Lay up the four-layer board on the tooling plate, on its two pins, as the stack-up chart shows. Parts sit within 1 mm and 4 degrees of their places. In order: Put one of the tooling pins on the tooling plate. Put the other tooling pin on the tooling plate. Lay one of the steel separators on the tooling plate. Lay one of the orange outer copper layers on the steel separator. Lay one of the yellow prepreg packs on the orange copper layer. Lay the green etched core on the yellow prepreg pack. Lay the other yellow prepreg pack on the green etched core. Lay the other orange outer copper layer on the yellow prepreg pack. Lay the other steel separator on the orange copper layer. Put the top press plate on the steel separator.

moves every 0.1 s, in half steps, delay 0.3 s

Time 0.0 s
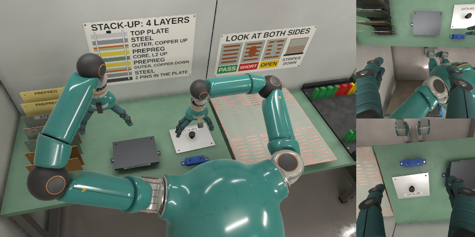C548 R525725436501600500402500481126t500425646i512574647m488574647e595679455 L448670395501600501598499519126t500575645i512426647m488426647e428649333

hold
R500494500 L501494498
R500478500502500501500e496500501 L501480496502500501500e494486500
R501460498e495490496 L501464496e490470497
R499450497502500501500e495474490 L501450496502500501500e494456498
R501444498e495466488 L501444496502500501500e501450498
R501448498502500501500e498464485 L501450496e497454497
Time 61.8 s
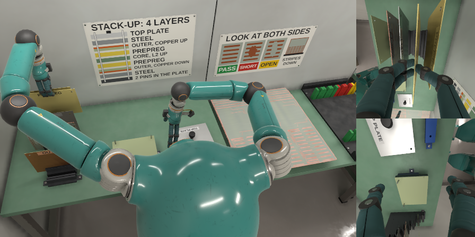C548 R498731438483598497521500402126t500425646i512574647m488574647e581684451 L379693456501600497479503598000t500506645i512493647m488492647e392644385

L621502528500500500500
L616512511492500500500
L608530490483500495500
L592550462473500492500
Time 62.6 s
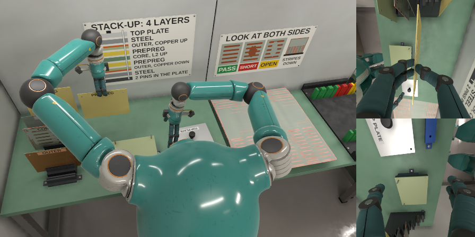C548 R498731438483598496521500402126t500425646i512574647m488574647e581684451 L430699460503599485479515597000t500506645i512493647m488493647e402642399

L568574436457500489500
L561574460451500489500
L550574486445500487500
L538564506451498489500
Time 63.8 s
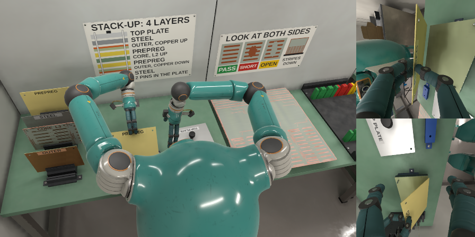C548 R498731438483598497521500402126t500425646i512574647m488574647e581684451 L459733439518559421488581558000t500506645i512493647m488493647e419669423

L494518505500498500500
L489538513
L487550527498498499500
L488552538
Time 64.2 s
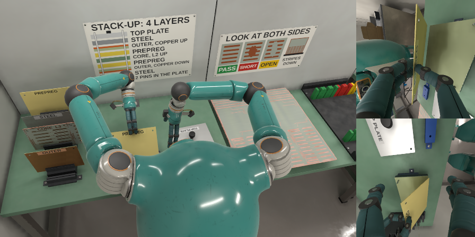C548 R498731438483598497521500402126t500425646i512574647m488574647e581684451 L459733439518559421488581558000t500506645i512493647m488493647e419669424

L492556539
L493558536
L494556527
L496548520
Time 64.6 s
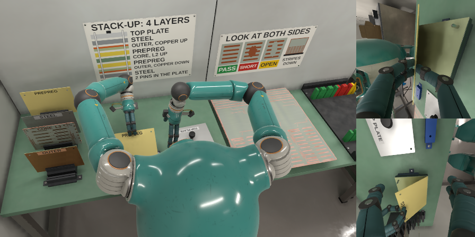C548 R498731438483598497521500402126t500425646i512574647m488574647e581684451 L456744446519558421487581557000t500506645i512493647m488493647e424677427

L499528510
hold
hold
hold
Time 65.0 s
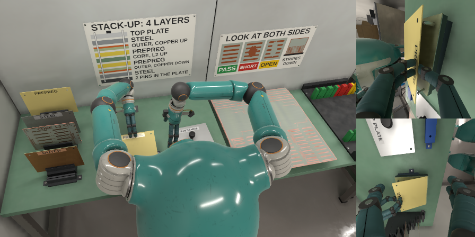C548 R498731438483598497521500402126t500425646i512574647m488574647e581684451 L455755451519558421487581557000t500508645i512493646m488493646e435690430

hold
L499500502
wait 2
L500504500
L500508500
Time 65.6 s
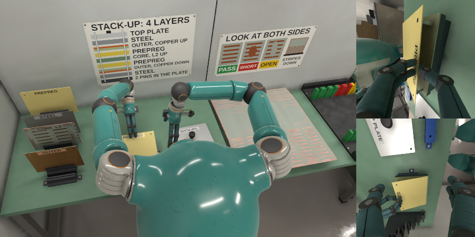C548 R498731438483598496521500402126t500425646i512574647m488574647e581684451 L455756451519558421487581557000t500508646i512493646m488493646e437691430

L500510500
L500512500
L500514500
L500514500
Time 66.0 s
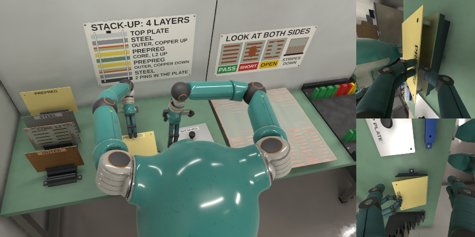C548 R498731438483598496521500402126t500425646i512574647m488574647e581684451 L455756451519558421487581557000t500508646i512493646m488493646e437691430

hold
Li500509496m500509496
hold
hold
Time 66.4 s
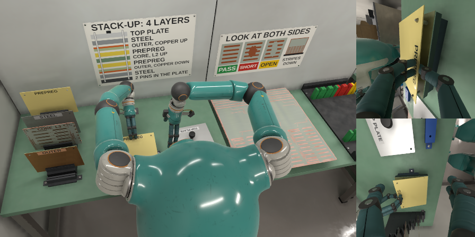C548 R498731438483598496521500402126t500425646i512574647m488574647e581684451 L455759451519558421487581557000t500509646i512493646m488493646e439694430

Lt500493497i500505498m500505498
L501498503t500501500i500501500m500501500
Lt500501500i500498500m500498500
L499496502502500501500t500502500i500497500m500497500
L499496504504500501500t500503499i500496500m500496500
L498496508506500502500t500505499i500494500m500494500
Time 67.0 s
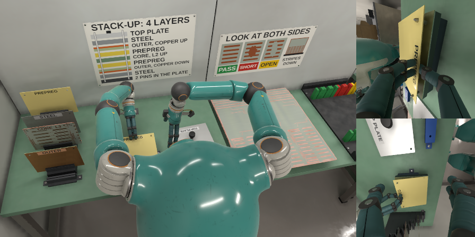C548 R498731438483598496521500402126t500425646i512574647m488574647e581684451 L455759451519558421487581557000t500510646i512493646m488493646e439694430

L496498511508500500500t500505499
L497500516510500501500
L497496518514500502500
L496486520520500504500t500499500
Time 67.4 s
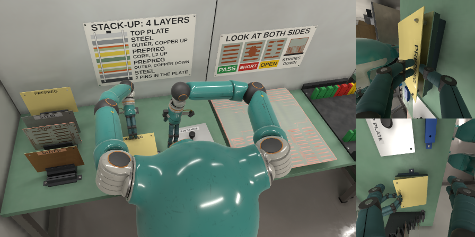C548 R498731438483598497521500402126t500425646i512574647m488574647e581684451 L455759452518560422487580559008t500514646i512489646m488489646e438692430

L493460510523500505500e444424491
L490434499525500506500
L467414483527500506500
L443404474529500507500
